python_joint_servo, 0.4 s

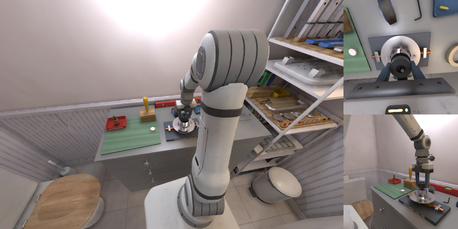R joints 13 13 120 0 47 -6, 471 -93 136, 0 0 -100, -12 -99 0, 52. Torso joints 510. Base. Camera 1 128 664, 68 -20 -70, -28 -96 0
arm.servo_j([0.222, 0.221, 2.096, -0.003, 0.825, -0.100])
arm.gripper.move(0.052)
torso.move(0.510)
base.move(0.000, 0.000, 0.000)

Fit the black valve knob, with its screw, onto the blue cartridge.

arm.servo_j([0.222, 0.228, 2.100, -0.002, 0.814, -0.101])
arm.gripper.move(0.042)
base.move(0.000, 0.000, -0.001)
